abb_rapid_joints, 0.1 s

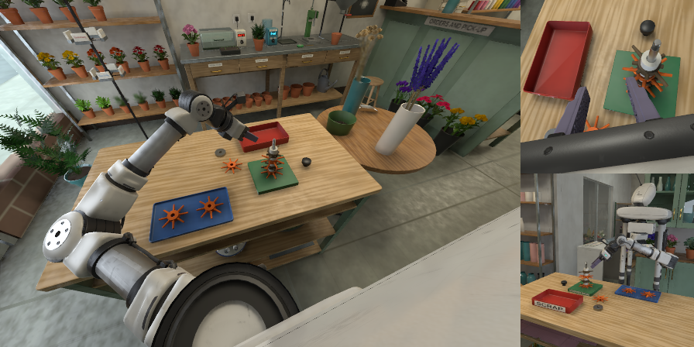R joints -49 82 69 113 82 68 10, 735 -176 190, 22 -67 -71, -95 -32 0, 48. Torso joints 631. Base. Camera 243 -28 560, 62 -24 -75, -36 -93 0
MoveAbsJ [-49.5,82.2,69.5,112.8,82.2,67.9,9.5], vmax, fine, tool0;
g_MoveTo 47.8;
Set_torso [631.2];
Set_base [0.0,0.0,0.0];

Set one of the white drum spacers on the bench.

MoveAbsJ [-46.4,84.9,68.9,116.6,83.9,66.4,1.4], vmax, fine, tool0;
